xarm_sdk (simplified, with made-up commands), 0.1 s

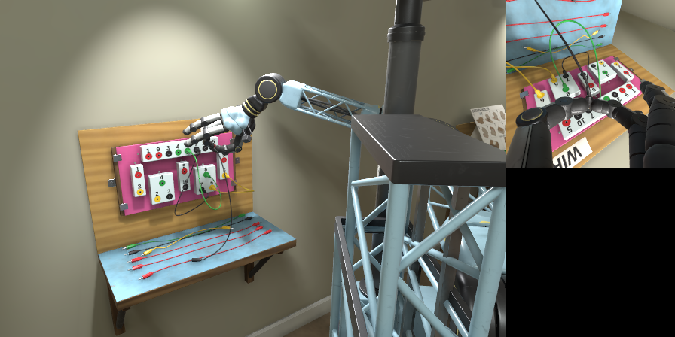R -534 604 1083, -70 12 -70, -64 -55 54, 4, tips 0 -17 159, 30 94 177, 0 11 161, -30 94 177. Base. Camera -245 -458 1342, -14 95 -29, 99 14 -1
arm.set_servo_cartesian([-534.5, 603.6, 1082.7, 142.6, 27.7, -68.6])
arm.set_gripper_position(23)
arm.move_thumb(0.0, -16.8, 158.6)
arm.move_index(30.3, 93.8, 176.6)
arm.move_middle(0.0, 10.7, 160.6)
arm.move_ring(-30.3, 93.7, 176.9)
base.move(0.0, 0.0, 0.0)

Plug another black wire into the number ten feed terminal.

arm.set_servo_cartesian([-532.0, 629.3, 1066.2, 139.3, 25.8, -70.0])
arm.set_gripper_position(0)
arm.move_thumb(0.0, -8.7, 153.6)
arm.move_index(30.3, 93.0, 177.1)
arm.move_middle(0.0, -2.3, 152.5)
arm.move_ring(-30.3, 93.8, 176.9)
